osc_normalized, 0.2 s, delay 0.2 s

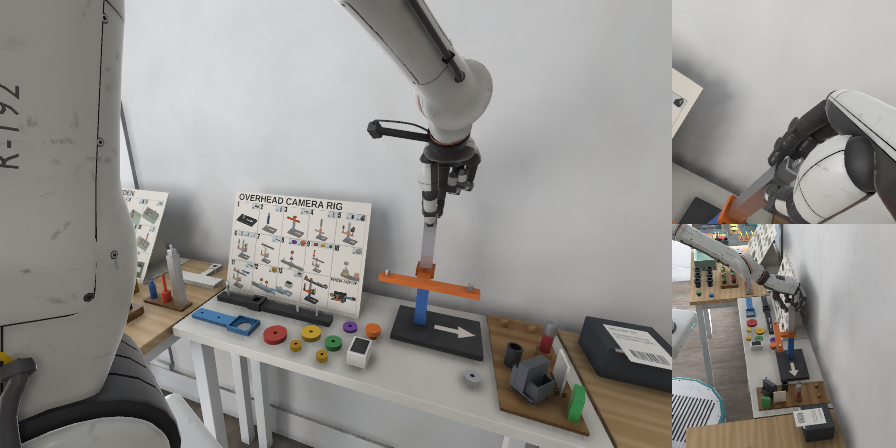R 687 37 302, 20 6 -98, 93 30 21, 21, tips 21 44 176, 34 85 178, 8 86 177, -15 61 79, -31 60 72. Camera 74 -211 481, 72 62 -31, 65 -76 1

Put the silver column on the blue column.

[0.004, 0.006, 0.019, 0.000, 0.000, 0.000, 0.63, -0.001, -0.013, 0.002, -0.001, 0.014, 0.002, 0.001, 0.008, 0.002, 0.000, 0.000, 0.000, 0.000, 0.000, 0.000]
